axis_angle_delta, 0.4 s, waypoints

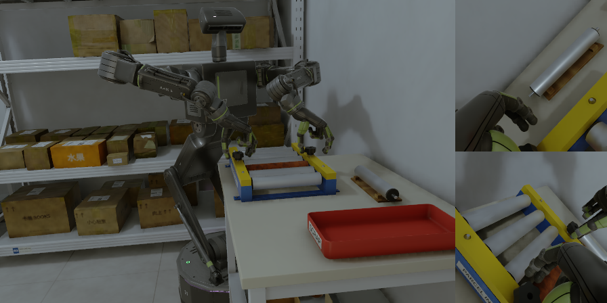R 411 -232 89, 1 0 -100, 27 96 0, 54, tips 15 12 124, 23 81 126, 6 81 125, -10 40 66, -21 39 59. L 555 -41 91, 1 0 -100, -72 -70 -1, 54, tips 15 -12 125, 23 -82 126, 6 -81 125, -10 -40 66, -22 -39 59. Base. Camera 1213 -871 380, -77 58 -27, 61 79 -5

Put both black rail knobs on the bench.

right position: 0.1 0.1 0.1; rotation: 0.00 0.01 -1.00 21.2; gripper: 5.4; thumb: 0.0 0.0 0.0; index: 0.0 0.0 0.0; middle: 0.0 0.0 0.0; ring: 0.0 0.1 0.0; little: 0.0 0.0 0.0
left position: -1.7 0.5 0.1; rotation: 0.00 0.00 -1.00 20.9; gripper: 5.3; thumb: 0.0 -0.1 0.0; index: 0.0 0.0 0.0; middle: 0.0 0.0 0.0; ring: 0.0 0.0 0.0; little: 0.0 0.0 0.0
base: 0.0 0.0 0.0
